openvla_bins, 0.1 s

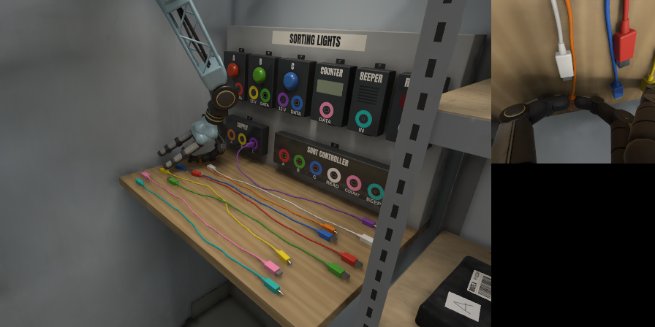R -161 -10 1107, -34 73 59, -84 5 -54, 6, tips 0 -18 157, 30 125 157, 0 12 159, -30 127 155. Camera 447, 3 -92 -40

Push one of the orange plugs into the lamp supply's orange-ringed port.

128 128 128 128 128 128 0 128 128 128 128 128 128 128 128 128 128 128 128
